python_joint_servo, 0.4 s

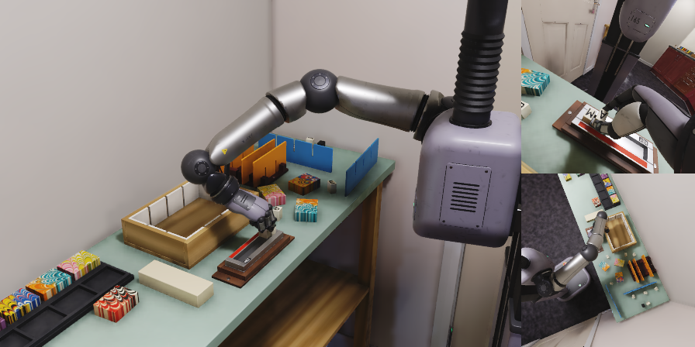R joints 104 3 48 63 146 102 67, 432 -36 60, -12 -42 -90, -97 25 1, 10, tips 13 22 104, 13 52 106, 5 37 53, -9 36 48. Torso joints 696. Base. Camera 86 1042 734, 28 -85 -44, -95 -31 -1
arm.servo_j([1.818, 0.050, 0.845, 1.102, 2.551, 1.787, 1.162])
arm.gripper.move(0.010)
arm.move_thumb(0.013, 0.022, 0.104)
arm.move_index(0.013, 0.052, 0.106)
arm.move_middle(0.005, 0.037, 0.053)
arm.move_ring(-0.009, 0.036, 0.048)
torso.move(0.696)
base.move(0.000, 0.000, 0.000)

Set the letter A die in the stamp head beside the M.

arm.servo_j([1.789, 0.049, 0.834, 1.092, 2.538, 1.768, 1.151])
arm.gripper.move(0.000)
arm.move_thumb(0.014, 0.033, 0.102)
arm.move_index(0.015, 0.042, 0.102)
arm.move_ring(-0.009, 0.035, 0.048)
